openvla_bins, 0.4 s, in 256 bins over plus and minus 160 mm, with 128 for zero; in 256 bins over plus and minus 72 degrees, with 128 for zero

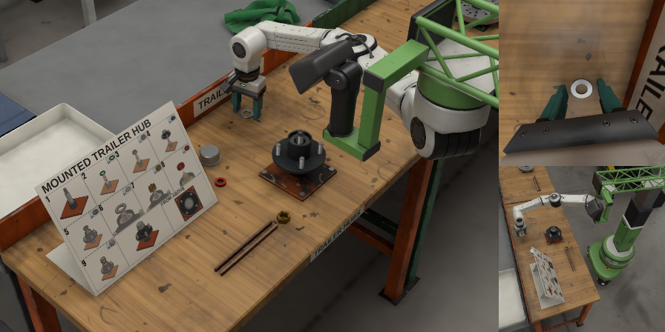R -7 -158 2046, -1 74 68, -87 -34 36, 56. Base. Camera 1280, 0 -74 -68

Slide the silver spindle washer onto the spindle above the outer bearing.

128 128 128 128 128 128 91 128 128 128
